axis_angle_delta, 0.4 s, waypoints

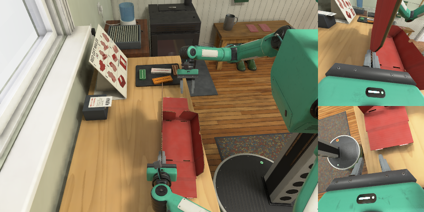R 519 -234 57, -4 58 -81, 100 6 0, 47. L 635 183 64, 6 -97 -25, -100 -6 -2, 2. Base. Camera 604 674 836, 6 -71 -70, -100 -7 -1

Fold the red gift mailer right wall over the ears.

right position: -0.4 3.3 -1.5; rotation: -0.60 -0.38 0.70 0.3; gripper: 11.0
left position: 0.0 0.0 0.0; rotation: -0.74 -0.66 0.07 0.4; gripper: 0.0
base: 0.0 0.0 0.0
